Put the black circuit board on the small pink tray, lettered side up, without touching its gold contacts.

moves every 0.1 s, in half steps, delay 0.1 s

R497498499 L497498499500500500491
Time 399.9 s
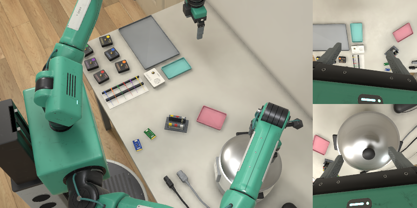C559 R579804388500600500532500405110e533763308 L528790513500600500531500405110e438748539

L493502490501502497500
L487510475501504494485
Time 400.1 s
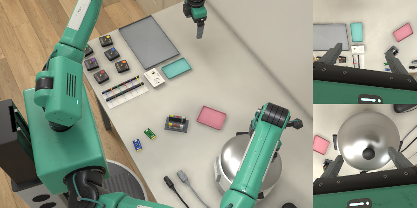C559 R579804388500600500532500405110e533763308 L527790512500600500531500405101e438749539

L476520451502506492500
L466532429501510487491
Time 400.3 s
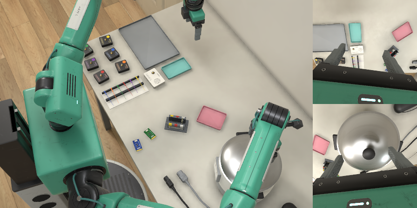C559 R579804388500600500532500405110e533763308 L525793507504600501529500404091e436749540

R498498497 L460542414500512486500
L455550407500514483490e487510509
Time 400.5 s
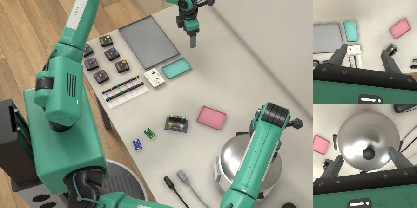C559 R579804388500600500532500405110e533763308 L521798498509600501524498403082e434751542

L457556406500514483500e488506508
L458560405499514481491e499508503
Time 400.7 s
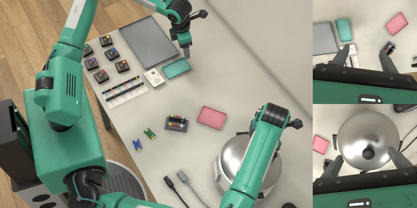C559 R579804388500600500532500405110e533763307 L516804488516599501519498402072e432751543

L461564408499514481500
L462568410500516483490
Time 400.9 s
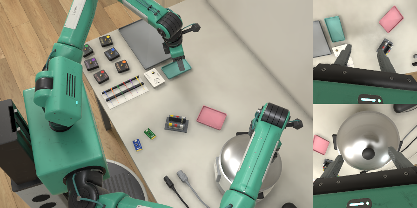C559 R579804387500600500532500405110e533763308 L512811478523597500513497401063e432752543

L467572413501516480500
L471574416500516478491
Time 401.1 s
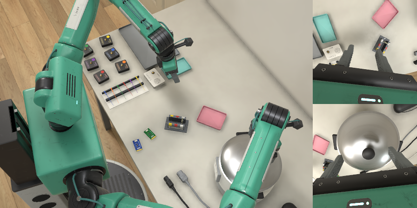C559 R579804388500600500532500405110e533763308 L509819468531595499507497400053e436754542

L478578418500518478500e557514480
L485582423501518477500
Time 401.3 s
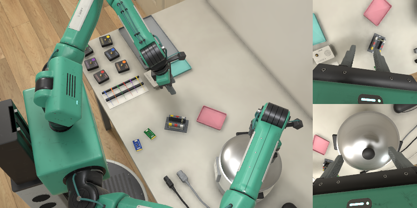C559 R579804388500600500532500405110e533763308 L506828459538592497500497400044e442755540

L495582433503520476500
L507578447502520474500
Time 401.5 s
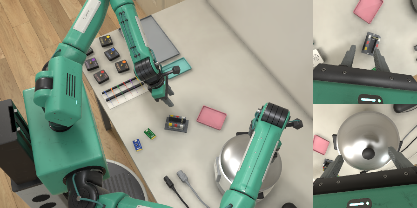C559 R579804387500600500532500405110e533763308 L506837451546589495493498400044e450759537

R498498501 L513562462500518478500
L515540480500512483500
